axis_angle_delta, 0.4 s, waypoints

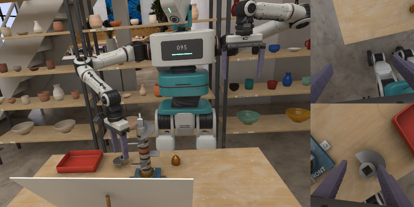R 455 -278 71, 0 0 -100, -65 -76 0, 66. L 300 249 358, 0 0 -100, 0 -100 0, 128. Base. Camera 1204 22 587, -92 -16 -35, -14 99 -8

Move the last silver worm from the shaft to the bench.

right position: 8.1 2.3 13.6; rotation: -0.65 0.73 -0.22 0.1
left position: 0.0 0.0 0.0
base: 0.0 0.0 0.0
